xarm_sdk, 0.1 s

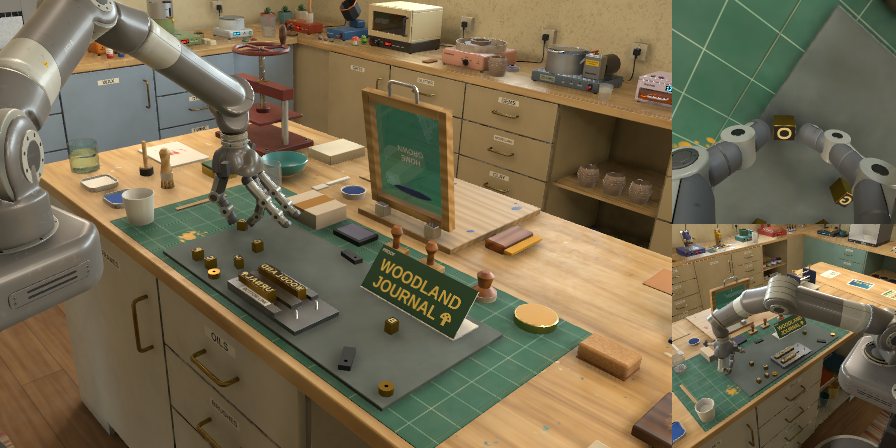R 699 179 44, 1 -4 -100, 33 -94 5, 26, tips 0 -25 175, 30 122 160, 0 24 178, -30 122 160. Base. Camera -332 -832 693, 74 53 -42, 59 -81 2
arm.set_servo_cartesian([699.2, 179.2, 43.8, 177.3, 0.1, 19.1])
arm.set_gripper_position(143)
arm.move_thumb(0.0, -25.0, 175.5)
arm.move_index(30.3, 121.5, 159.8)
arm.move_middle(0.0, 23.8, 177.7)
arm.move_ring(-30.3, 121.9, 159.5)
base.move(0.0, 0.0, 0.0)

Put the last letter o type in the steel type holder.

arm.set_servo_cartesian([699.1, 178.4, 39.8, 177.3, 0.0, 19.1])
arm.set_gripper_position(145)
arm.move_thumb(0.0, -25.4, 175.6)
arm.move_index(30.3, 125.7, 155.8)
arm.move_middle(0.0, 23.9, 177.6)
arm.move_ring(-30.3, 125.6, 155.9)
